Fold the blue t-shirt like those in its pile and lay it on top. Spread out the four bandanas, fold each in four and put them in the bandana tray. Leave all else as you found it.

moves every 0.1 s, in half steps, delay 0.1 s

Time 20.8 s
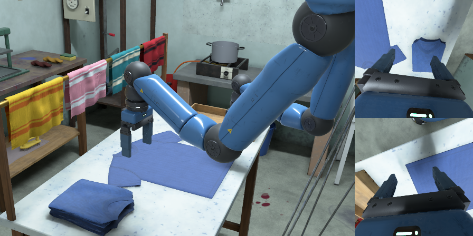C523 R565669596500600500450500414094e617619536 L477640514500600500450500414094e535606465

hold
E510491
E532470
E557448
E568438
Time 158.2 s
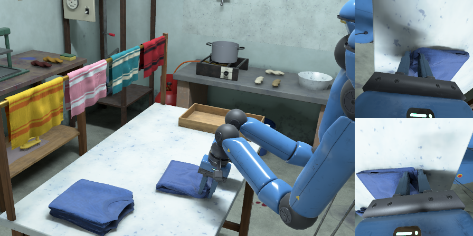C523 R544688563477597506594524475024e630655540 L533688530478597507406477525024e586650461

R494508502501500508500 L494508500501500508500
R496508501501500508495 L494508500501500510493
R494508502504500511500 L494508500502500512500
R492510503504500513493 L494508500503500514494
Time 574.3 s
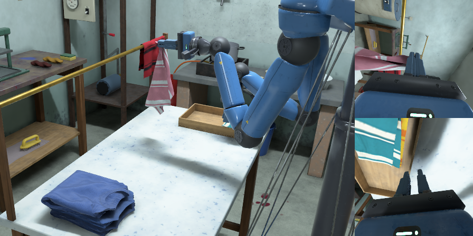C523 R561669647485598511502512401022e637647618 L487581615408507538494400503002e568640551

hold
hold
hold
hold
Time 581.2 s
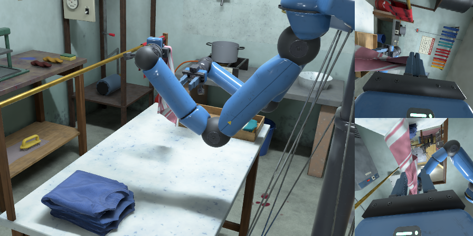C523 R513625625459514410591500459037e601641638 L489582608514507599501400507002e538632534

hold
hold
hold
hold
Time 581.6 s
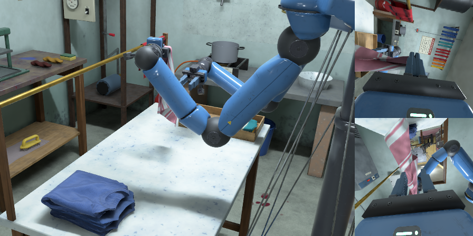C523 R513625625459514410591500459037e601641638 L489582608514507599501400507002e538632534

hold
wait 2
R497498497500498500497
R493500494502496499500
R489500489502492499500
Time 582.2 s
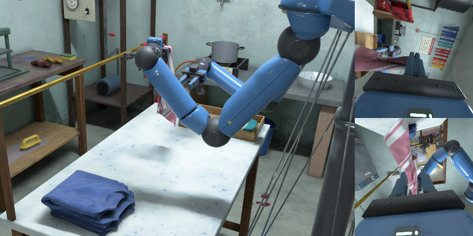C523 R512625625460515409592500460037e601641638 L489582608514507599501400507002e538632534

R486502487504490498500
R482502484504490498500
R483502479504490498494
R484502478504490498500
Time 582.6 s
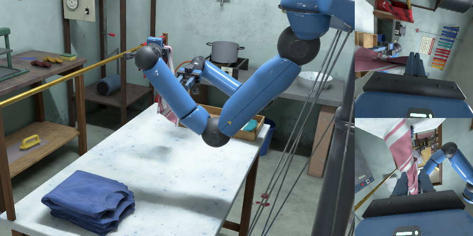C523 R509626622467517407594500467028e596639639 L489582608514507599501400507002e538632534

R486502478504492498500
R486502478
R489504474
R491504473500500500500
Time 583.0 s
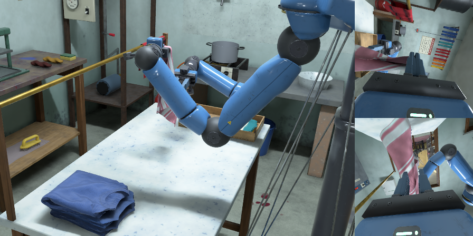C523 R505626617472519406596500471028e591637639 L489582608514507599501400507002e538632534

R494504474
R497504477
R498504479
R499502483
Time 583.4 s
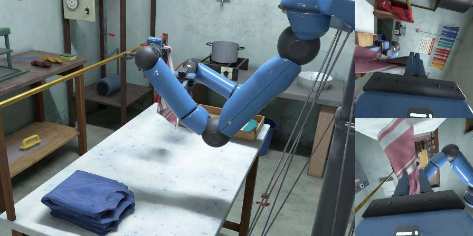C523 R504627611472519406596500472028e591638637 L489582608514507599501400507002e538632534

R500502489
R500500496
hold
hold
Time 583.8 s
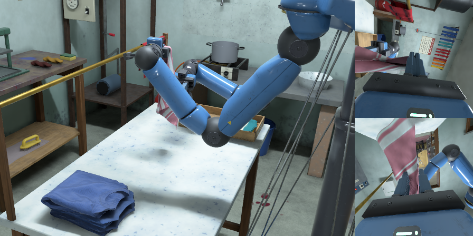C523 R504628609472519406596500472028e592638636 L489582608514507599501400507002e538632534

hold
hold
hold
hold
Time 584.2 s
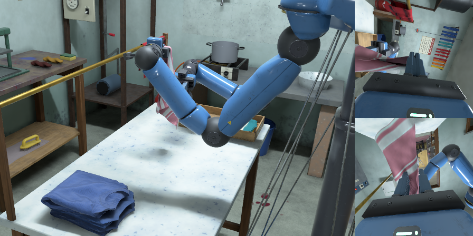C523 R504628609472519406596500471028e592638636 L489582608514507599501400507002e538632534

hold
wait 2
R500500500500500500497
R502500499
R504500498500500500494
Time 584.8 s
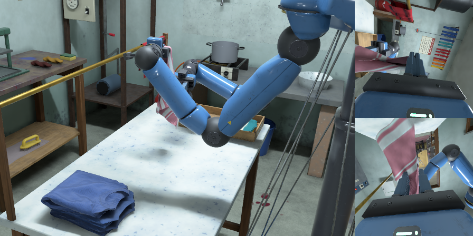C523 R504628609472519406596500471028e592638636 L489582608514507599501400507002e538632534

R505498496
R505498496500500500496
R505500496
R504500494500500500497
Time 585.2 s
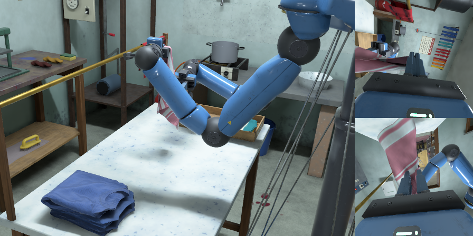C523 R505628608472519406596500471018e593639635 L489582608514507599501400507002e538632534

R504500494
R504498494
R502498495
R500498496
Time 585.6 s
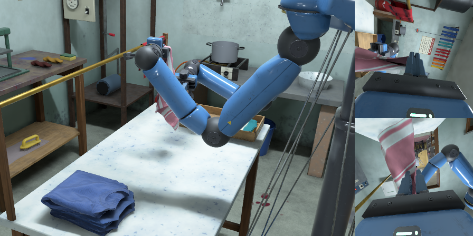C523 R505628607472519406596500471015e593639635 L489582608514507599501400507002e538632534

hold
hold
hold
hold
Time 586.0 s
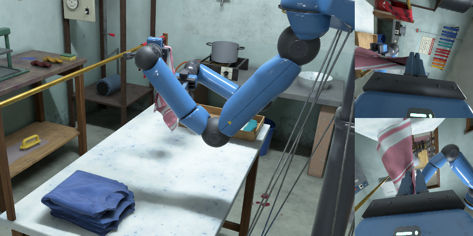C523 R505628607472519406596500471015e593639634 L489582608514507599501400507002e538632534

hold
hold
R499500498500500500494
R499500498500500500485
R500500496
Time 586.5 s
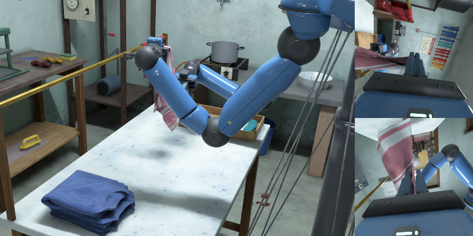C523 R505628607472519406596500471013e593639634 L489582608514507599501400507002e538632534

hold
hold
hold
hold
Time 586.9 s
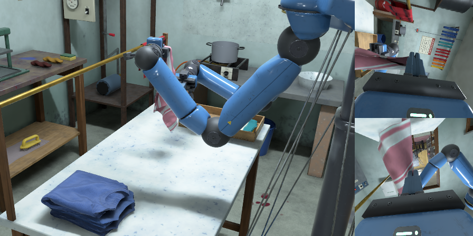C523 R505628606472519406596500471002e593639634 L489582608514507599501400507002e538632534

hold
hold
hold
hold
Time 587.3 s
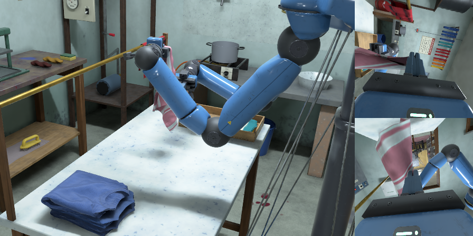C523 R505628606472519406596500471002e593639634 L489582608514507599501400507002e538632534

hold
hold
hold
hold
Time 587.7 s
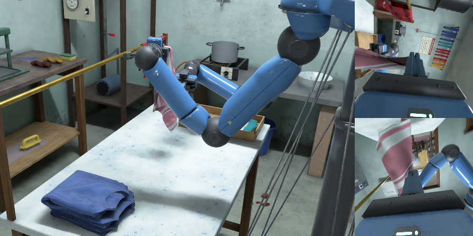C523 R505628606472519406596500471002e593639634 L489582608514507599501400507002e538632534

hold
hold
hold
hold
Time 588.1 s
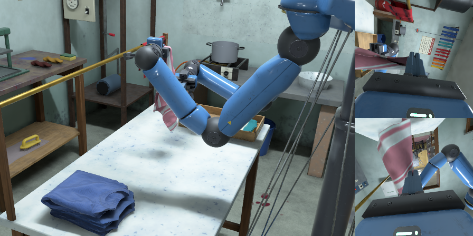C523 R505628606472519406596500471002e593639634 L489582608514507599501400507002e538632534

hold
hold
hold
R500498504502502504500 L499502498498498501500
R500498511503506507500 L498504496498494501500
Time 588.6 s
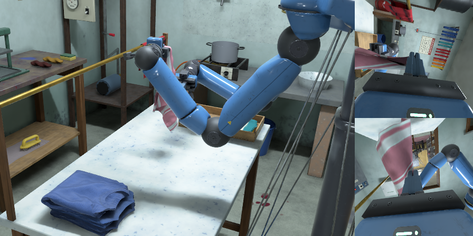C523 R505628606472519406596500471002e593639634 L489583608514507599501400507002e538632534

R501498519506512510500 L498506494496490502500
R504496524508516514500 L497508493496488502500
R503494529511518517500 L494510492496484500500
R502494532512522519500 L494512490494482500500
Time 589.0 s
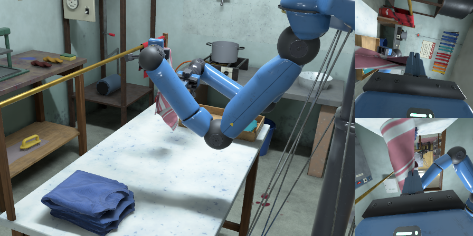C523 R505627612459522411591513461002e599641634 L488585606504510599500401510002e541634533

R501494532514522518500 L494514490494480500500
R501492532514520518500 L492514490494480500500
R500492530516520517500 L492514492494482500500
R500492530515520515500 L492514492493482499500
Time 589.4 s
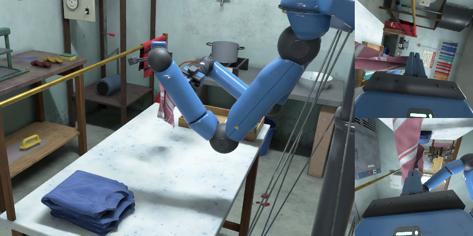C523 R506626618444524421582528450002e604643633 L486587604491515598499401515002e545636532

R499490529516518513500 L492514492493480499500
R498492527518518512500 L494516492493480499500
R496490528518518512500 L494516492493480499500
R496490526519518509500 L492514492493480499500
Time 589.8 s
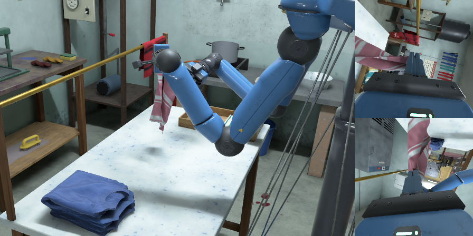C523 R505624625431527433571543444002e608644631 L484591602476520595495402520002e549638532

R497490525520518507500 L492514492493480499500
R497488523522518506500 L492516492492480497500
R494486522522518506500 L493518494492480497500
R494486522523518503500 L492516492493478499500
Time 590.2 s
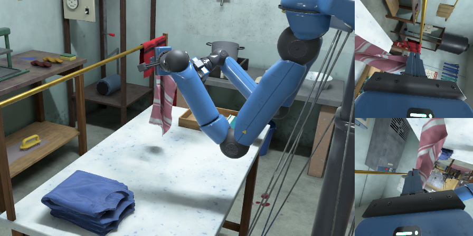C523 R504621630421533448561555443002e611645630 L483595601462526589490403524002e553640532

R494484522525518503500 L492516492495478498500
R493484520525518503500 L492518492494478496500
R493484520525518503500 L491518495494478496500
R493484520525518503500 L491518495494478496500
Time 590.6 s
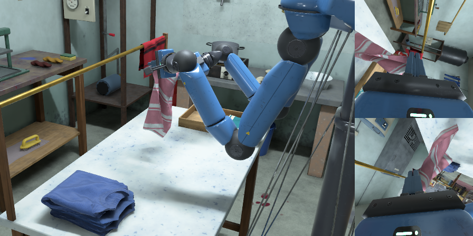C523 R503618635414539466552567447002e610645629 L481599599449531580483405526002e558642533

R493482520525518503500 L493518494493478494500
R493482518525516503500 L494518496493478494500
R490482517524516501500 L492518497493478494500
R489484515523516499500 L492518497493478494500
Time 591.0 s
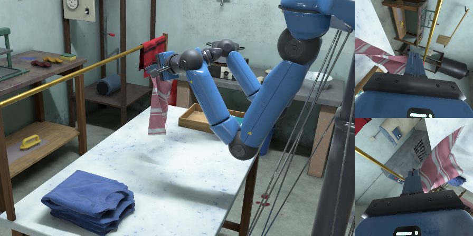C523 R501614639411543486544577454002e608645628 L479603598437537569475407527002e561642534

R491486515523516499500 L493518499492478492500
R489486515525514498500 L493516499494478492500
R488484514524514496500 L491516499494478492500
R488484512523516493500 L491518499494478490500
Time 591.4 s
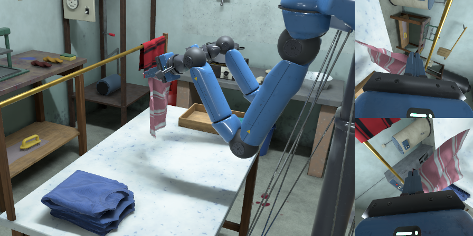C523 R499611643411545504541584465002e604644627 L477607598429544555465410527002e562642537

R488486512524516490500 L492518501494478490500
R486486513524514490500 L492516501494478492500
R487486510522514491500 L492516501494478492500
R490488508518512492500 L494514500494482492500
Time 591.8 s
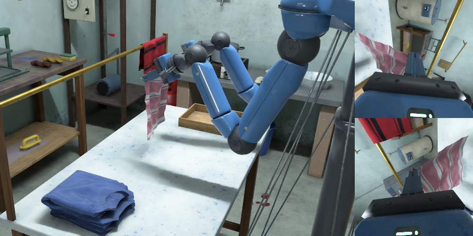C523 R496608646416549523543587475002e596641626 L475611598424551540454414524002e561641541

R494492507515508494500 L496510500497486493500
R495494504510506494500 L496506502498490494500
hold
hold
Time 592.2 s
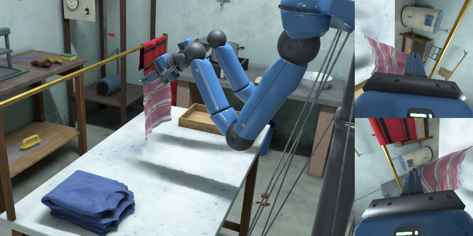C523 R494606647420550533546586481002e591639624 L474613598423556532448417521002e559640545

R500498500
hold
hold
hold
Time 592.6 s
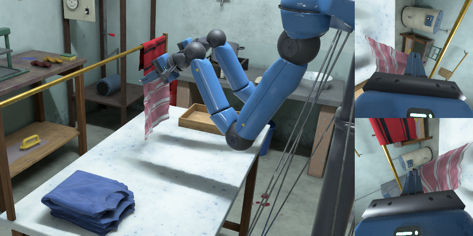C523 R494606647420550533547586481002e591639624 L474613598423556532448417521002e559640545

L501500497
hold
hold
hold
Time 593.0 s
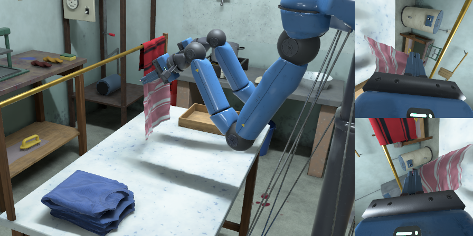C523 R494606647420550533547586481002e591639624 L474613598423556532448417521002e559640545

hold
hold
hold
hold
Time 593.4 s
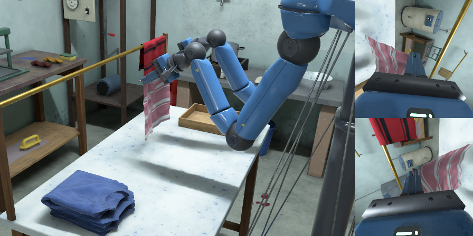C523 R494606647420550533547586481002e591639624 L474613598423556532448417521002e559640545

hold
hold
hold
R504508498498500496500 L503500497
R507520497497500493500 L507500495499500498500
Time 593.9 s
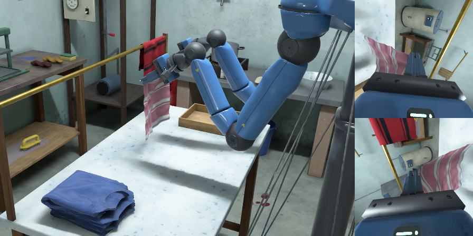C523 R494606647420550533547586481002e591639624 L474613598423556532448417521002e559640545

R514530496495500489500 L513502495498500496500
R521536493495500487500 L518504492498500494500
R530538489495500489500 L528514488498500494500
R537540485497500493500 L537524485498500494500
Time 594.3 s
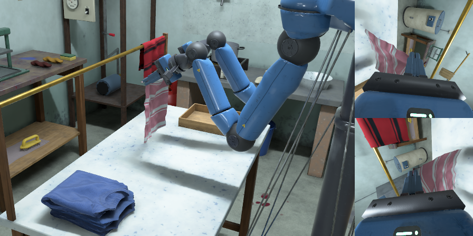C523 R497612646424557531553582478002e593640624 L477614597425558531446419522002e560640545

R541538483498500494500 L542534482498500494500
R544538481500500494500 L544542481498500494500
R542540482500500494500 L542546482498500494500
R539542484498500494500 L539544484498500494500
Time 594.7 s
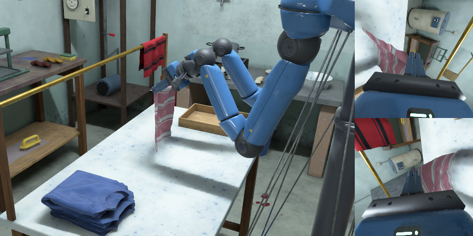C523 R506621642427562530557579476002e603644622 L486621593427562530443421524002e568644539

R537544485498500494500 L537544485498500494500
R537546485498500494500 L537546485497500493500
R537546485498500494500 L537546485498500494500
R539544484498500494500 L537544485498500494500
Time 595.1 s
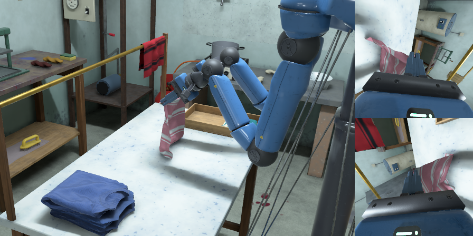C523 R514631639430565529560576475002e615646621 L494631589430565529440424525002e577646531

R539544484498500494500 L539544484498500494500
R537546485498500494500 L538544486498500494500
R538546486498498494500 L538546486498500494500
R537544485498498494500 L537546485500500494500
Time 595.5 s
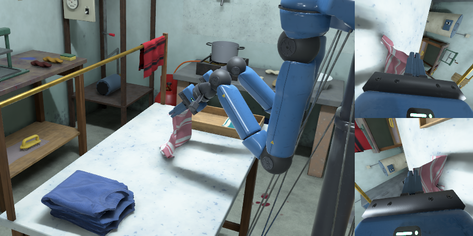C523 R523641635433568528563573474002e628647621 L503641586433569528437427526002e586647522

R537544485498500494500 L537544485500500494500
R537546485497500493500 L537544485498500494500
R537544485497500493500 L537546485497500493500
R537544485497500493500 L537544485497500493500
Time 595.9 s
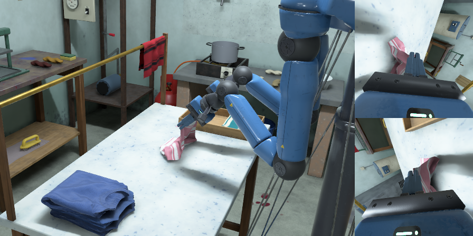C523 R531652632436572527566570473002e640647621 L511652583436572527434430527002e594647513

R537544485497500493500 L539544484497500493500
R539544484497500493500 L539544484497500493500
R539544486497500493500 L539544484497500493500
R539544484496500491500 L539544486496500491500
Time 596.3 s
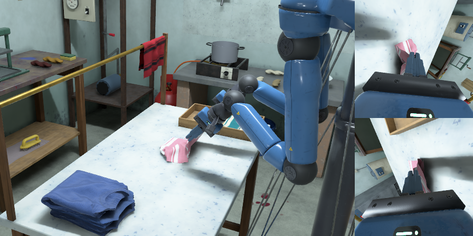C523 R540662628440576525570565471002e649645623 L519662579440576525430435529002e600645505

R541544483496500491500 L539544484496500491500
R539542484496500491500 L539542484496500491500
R539540484495500489500 L541540483495500489500
R542540482495500489500 L541540483495502487500
